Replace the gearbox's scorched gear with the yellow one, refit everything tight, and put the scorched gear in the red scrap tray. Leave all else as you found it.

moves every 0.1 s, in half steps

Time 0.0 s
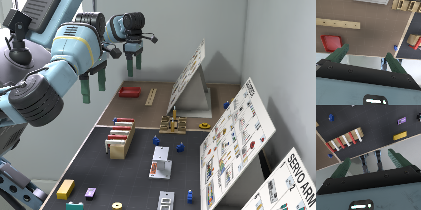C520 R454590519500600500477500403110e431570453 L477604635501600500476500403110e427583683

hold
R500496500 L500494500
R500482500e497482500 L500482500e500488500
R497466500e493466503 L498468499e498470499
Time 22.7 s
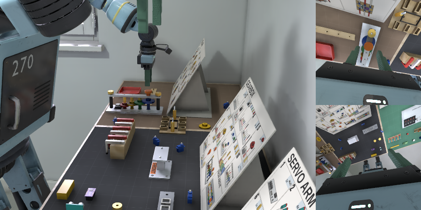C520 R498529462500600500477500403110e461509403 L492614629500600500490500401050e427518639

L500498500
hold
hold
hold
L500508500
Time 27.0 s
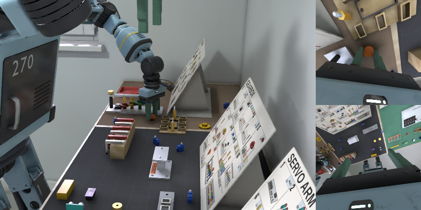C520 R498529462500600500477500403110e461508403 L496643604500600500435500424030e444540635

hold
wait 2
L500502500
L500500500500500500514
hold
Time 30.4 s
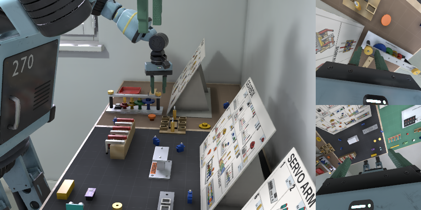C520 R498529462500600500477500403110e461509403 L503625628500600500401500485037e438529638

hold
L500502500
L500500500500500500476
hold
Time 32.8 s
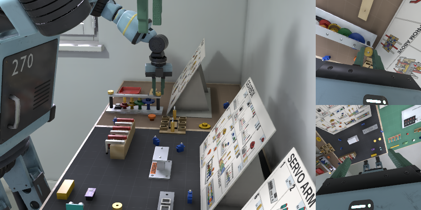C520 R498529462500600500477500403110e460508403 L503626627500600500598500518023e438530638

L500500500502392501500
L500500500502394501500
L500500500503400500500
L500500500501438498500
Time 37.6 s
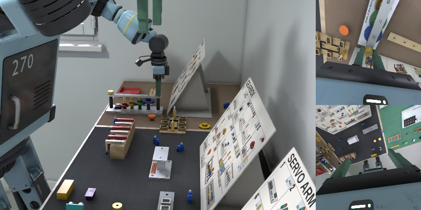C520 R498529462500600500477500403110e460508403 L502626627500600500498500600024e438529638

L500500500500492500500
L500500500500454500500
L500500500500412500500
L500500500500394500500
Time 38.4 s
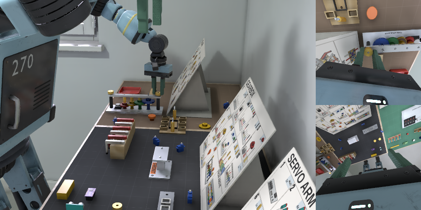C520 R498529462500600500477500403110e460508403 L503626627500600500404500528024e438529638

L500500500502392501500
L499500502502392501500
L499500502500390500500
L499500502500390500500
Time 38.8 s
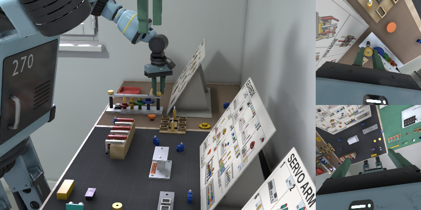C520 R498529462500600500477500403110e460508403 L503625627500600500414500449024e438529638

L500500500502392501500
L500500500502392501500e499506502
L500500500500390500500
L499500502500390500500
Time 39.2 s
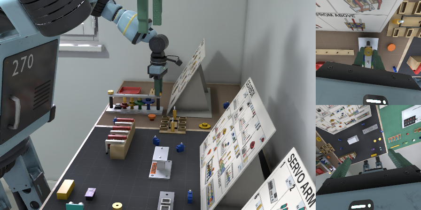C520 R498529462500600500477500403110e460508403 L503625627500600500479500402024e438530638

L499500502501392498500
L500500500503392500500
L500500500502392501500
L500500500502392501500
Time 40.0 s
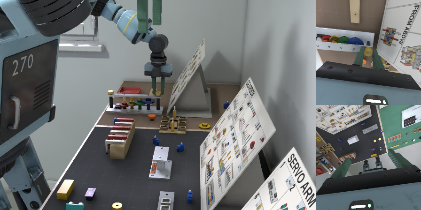C520 R498529462500600500477500403110e460508403 L503625627500600500599500487024e438529638

L500500500500392500500
L500500500500392500500
L500500500500390500500
L500500500502390501500
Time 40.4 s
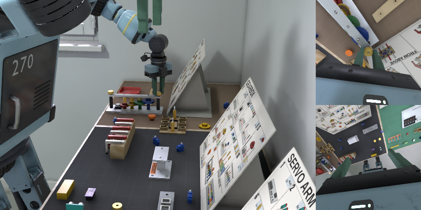C520 R498529462500600500477500403110e460508403 L503625627500600500577500564024e438529638

L500500500502400501500
L500500500500438500500
L500500500500478500500
L500500500500496500500
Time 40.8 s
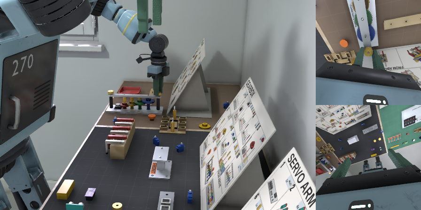C520 R498529462500600500477500403110e460508403 L502625627500600500548500588024e438529638

hold
L500500500500500500514
L500500500500500500509
hold
hold
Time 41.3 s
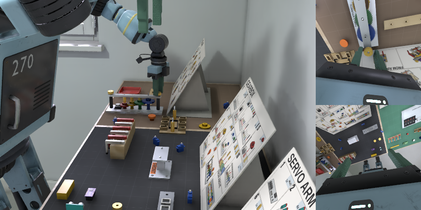C520 R498529462500600500477500403110e460508403 L502625627500600500548500588033e438529638

L500500500500508500500
L500500500500546500500
L500500500500586500500
L500500500500604500500
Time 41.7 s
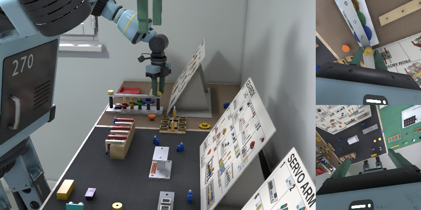C520 R498529462500600500477500403110e460508403 L502625627500600500574500567033e438529638

L500500500500608500500
L500500500497610500500
L500500500497610500500
L500500500500608500500
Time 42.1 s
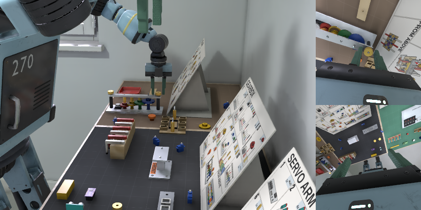C520 R498529462500600500477500403110e460508403 L502625627500600500600500491033e438529638

L500500500500608500500
L500500500500608500500
L500500500500608500500
L500500500499608502500
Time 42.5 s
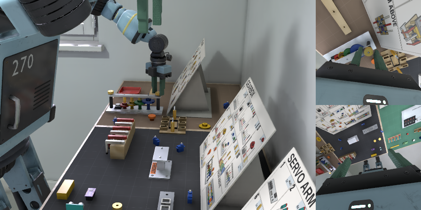C520 R498529462500600500477500403110e460508403 L502625627500600500562500421033e438529638

L500500500499610502500
L500500500500610500500
L500500500500608500500
L500500500499608502500
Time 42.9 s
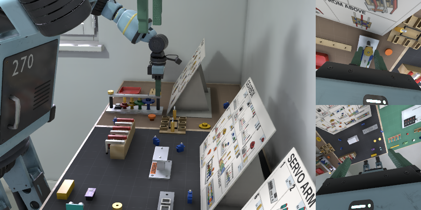C520 R498529462500600500477500403110e460508403 L502625627500600500484500401033e438529638

L500500500499608502500
L500500500498608499500
L500500500498608499500
L500500500500608500500
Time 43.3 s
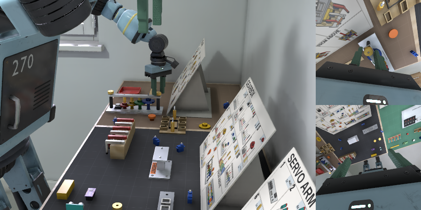C520 R498529462500600500477500403110e460508403 L502625627500600500417500445033e438528638

L500500500500608500500
L500500500500610500500
L500500500500608500500
L500500500499608502500
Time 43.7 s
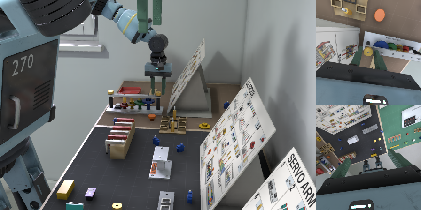C520 R498529462500600500477500403110e460508403 L502625627500600500403500523033e438528638

L500500500499608502500
L500502500500608500500
L500500500500610500500
L500500500498608499500
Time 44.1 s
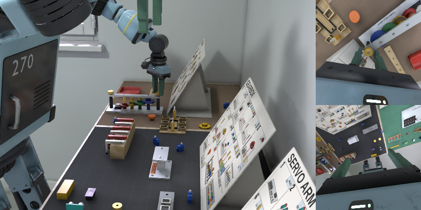C520 R498529462500600500477500403110e460508403 L502625627500600500451500587033e438528638

L500500500498600499500
L500500500500562500500
L500500500500522500500
L500500500
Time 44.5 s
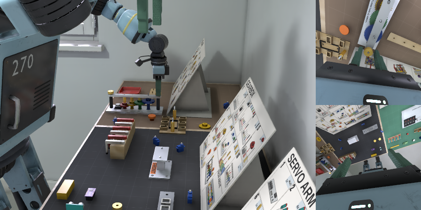C520 R498529462500600500477500403110e460508403 L502625627500600500498500600033e438528638

hold
L500500500500500500479
hold
hold
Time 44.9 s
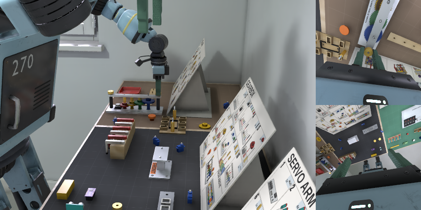C520 R498529462500600500477500403110e460508403 L502625627500600500498500600025e438528638

hold
L500500500500492500500
L500500500500454500500
L500500500500414500500
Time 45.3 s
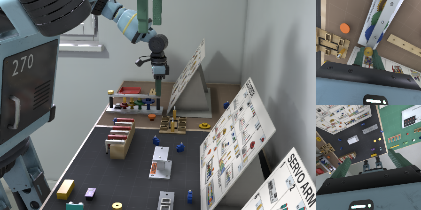C520 R498529462500600500477500403110e460508403 L502625627500600500483500599024e438528638

L500500500502396501500
L500500500502392501500
L500500500502390501500
L500500500502390501500
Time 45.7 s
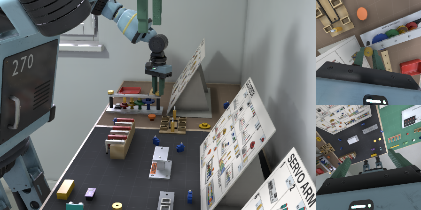C520 R498529462500600500477500403110e460508403 L502625627500600499417500556024e438528638

L500500500502392501500
L499500502502392501500
L499500502502392501500
L499500502502390501500
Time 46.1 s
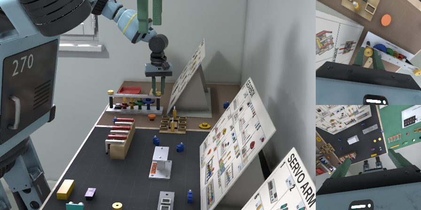C520 R498529462500600500477500403110e460508403 L503625627500600500403500478024e439528638

L500500500502390501500
L500500500502392501500
L499500502500392500500
L499500502500392500500
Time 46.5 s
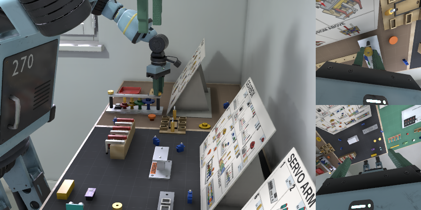C520 R498529462500600500477500403110e460508403 L503625627500600500450500413024e439528638

L499500502502390501500
L500500500502390501500
L500500500503392500500
L500500500503392500500
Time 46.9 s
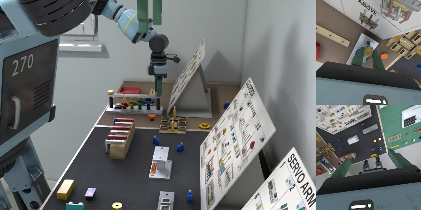C520 R498529462500600500477500403110e460508403 L503625627500600500530500405024e439528638

L500500500502392501500
L500500500502392501500
L498500499502392501500
L500500500502390501500
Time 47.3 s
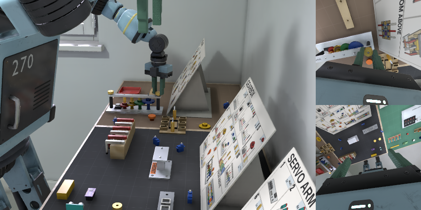C520 R498529462500600500477500403110e460508403 L503625628500600500590500457024e439528637

L500500500502390501500
L500500500500392500500
L500500500500392500500
L500500500500392500500
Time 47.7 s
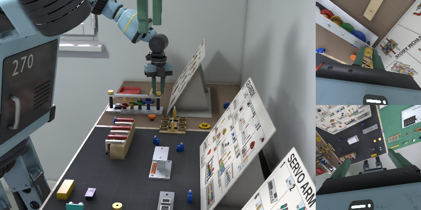C520 R498529462500600500477500403110e460508403 L502625628500600500593500537024e439527637

L500500500502392501500
L500500500502398501500
L500500500501436498500
hold
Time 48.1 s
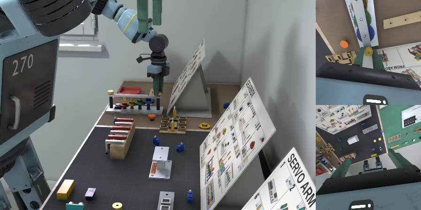C520 R498529462500600500477500403110e460508403 L502625627500600500549500587024e439527637

L500500500500496500500
hold
hold
L500500500500500500514
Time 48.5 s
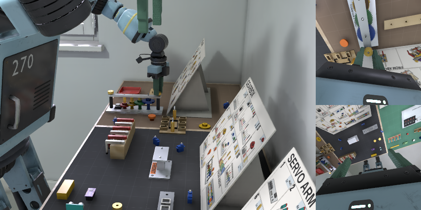C520 R498529462500600500477500403110e460508403 L502625627500600499548500588024e439527637

L500500500500500500510
hold
hold
L500500500500508500500
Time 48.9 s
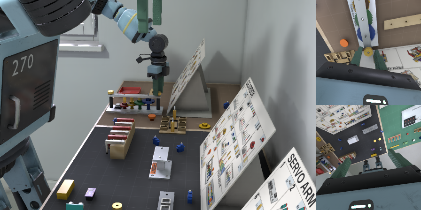C520 R498529462500600500477500403110e460508403 L502625627500600499548500588034e439527637

L500500500500546500500
L500500500500586500500
L500500500500602500500
L500500500500606500500
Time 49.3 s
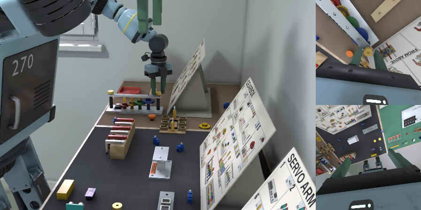C520 R498529462500600500477500403110e460508403 L502625627500600500590500543034e439527637

Re500500500 L500500500500606500500e496508502
L500500500499606502500
L501500498499606502500
L500500500500606500500
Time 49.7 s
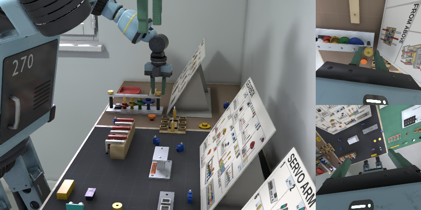C520 R498529462500600500477500403110e460508403 L502625627500600500593500464034e438528638

L500500500498606499500
L500500500499606502500
L500500500499606502500
L500500500500606500500
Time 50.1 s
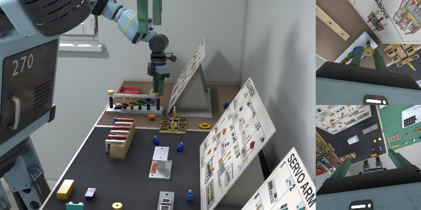C520 R498529462500600500477500403110e460508403 L503625627500600500539500408034e439528638

L500500500500606500500
L500500500500606500500
L500500500499606502500
L500500500499606502500
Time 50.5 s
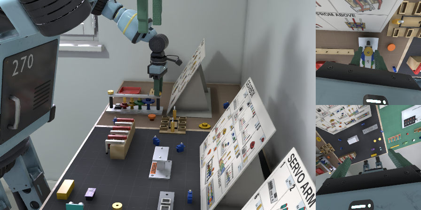C520 R498529462500600500477500403110e460508403 L503625627500600500470500405034e439528638

L500500500498606499500
L500500500498606499500
L500500500500606500500
L500500500500606500500
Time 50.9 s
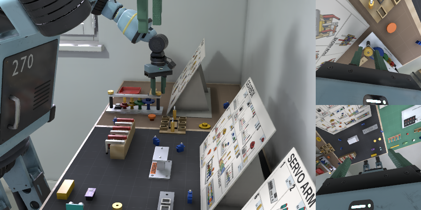C520 R498529462500600500477500403110e460508403 L503625627500600500407500464034e439528638

L500500500500606500500
L500500500500608500500
L500500500499608502500
L500500500499606502500
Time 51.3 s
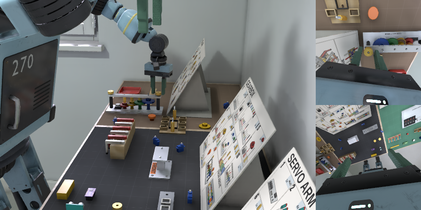C520 R498529462500600500477500403110e460508403 L503625627500600500410500543034e439528638

L500500500500606500500
L500500500500598500500
L500500500500560500500
L500500500500522500500
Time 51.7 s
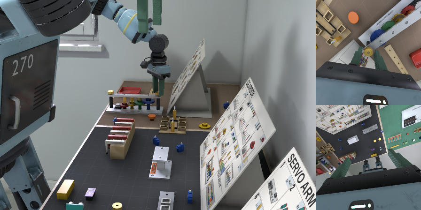C520 R498529462500600500477500403110e460508403 L503625627500600500448500585034e439528638

hold
hold
L500500500500498500479
hold
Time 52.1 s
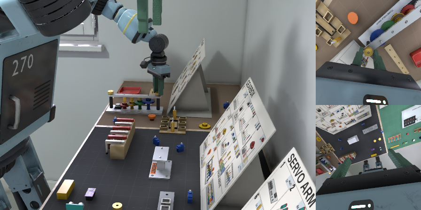C520 R498529462500600500477500403110e460508403 L503625627500600500448500585025e439528638

hold
hold
L500500500500492500500
L500500500500456500500
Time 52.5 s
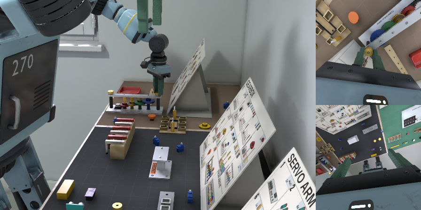C520 R498529462500600500477500403110e460508403 L503625627500600500442500582024e439528638

L500500500500416500500
L500500500500398500500
L500500500501394498500
L500500500501394498500
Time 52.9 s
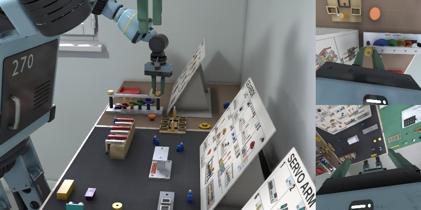C520 R498529462500600500477500403110e460508403 L503625627500600500402500519024e439528638

L500500500500394500500
L500500500500392500500
L500500500500392500500
L500500500500394500500
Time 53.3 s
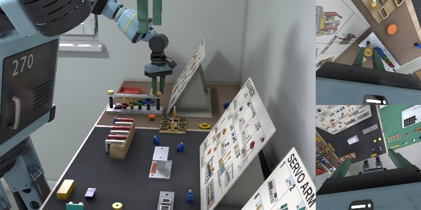C520 R498529462500600500477500403110e460508403 L503625627500600499418500442024e439528637

L500500500503394500500
L500500500502394501500
L500500500500394500500
L500500500501394498500
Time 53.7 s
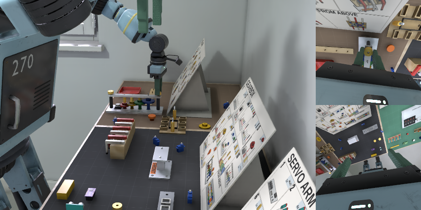C520 R498529462500600500477500403110e460508403 L503625627500600500485500401024e439527637

L500500500503394500500
L500500500502394501500
L500500500502394501500
L500500500503394500500
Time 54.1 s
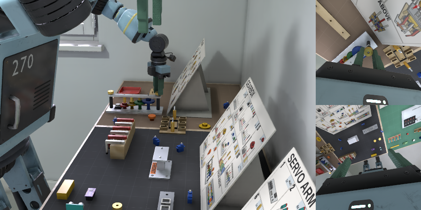C520 R498529462500600500477500403110e460508403 L503625627500600499561500421024e439527637

L500500500503392500500e496504502
L500500500503394500500
L500500500500394500500
L500500500500394500500
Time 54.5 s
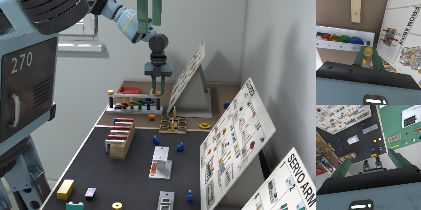C520 R498529462500600500477500403110e460508404 L503625627500600500599500489024e438528638

L500500500502394501500
L500500500502392501500
L500500500500392500500
L500500500500394500500
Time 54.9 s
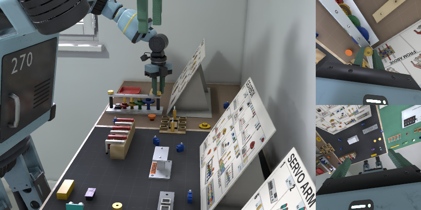C520 R498529462500600500477500403110e460508404 L502625627500600500577500564024e439528638

L500500500502402501500
L500500500500438500500
L500500500500478500500
hold
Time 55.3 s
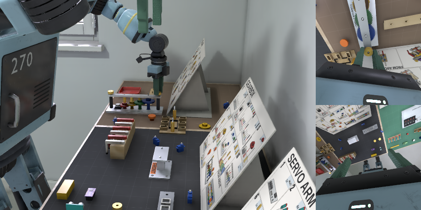C520 R498529462500600500477500403110e460508404 L502625627500600500548500588024e439528638

hold
L500500500500500500515
L500500500500500500509
hold
hold
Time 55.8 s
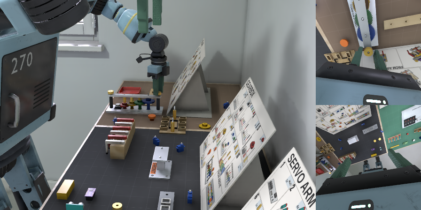C520 R498529462500600500477500403110e460508404 L502625627500600500548500588033e439528638

L500500500500508500500
L500500500500544500500
L500500500500584500500
L500500500500602500500
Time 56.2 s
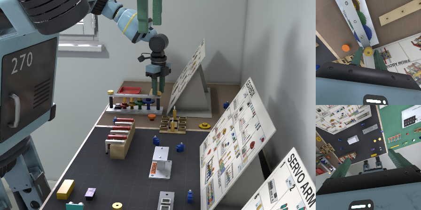C520 R498529462500600500477500403110e460508404 L502625627500600500574500568033e439528638

L500500500500606500500
L500500500500608500500
L500500500499606502500
L500500500499606502500
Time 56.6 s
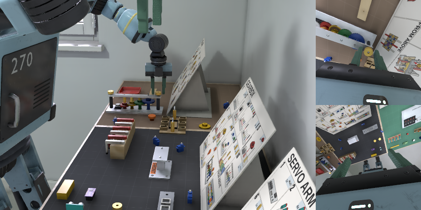C520 R498529462500600500477500403110e460508404 L502625627500600500600500494033e439528638

L500500500498606499500
L500500500498606499500
L499500502499606502500
L500500500499606502500
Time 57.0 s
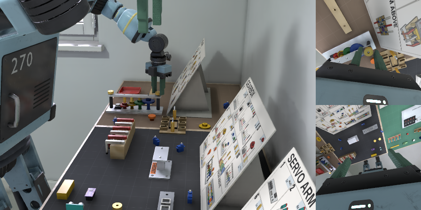C520 R498529462500600500477500403110e460508404 L502625627500600500565500424033e439527638

L500500500500606500500
L500500500500606500500
L500500500500606500500
L500500500500606500500
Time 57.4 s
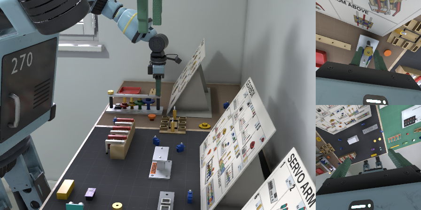C520 R498529462500600500477500403110e460508404 L502625627500600500490500400033e439527638

L500500500500606500500
L500500500499606502500
L500500500499606502500
L500500500500606500500
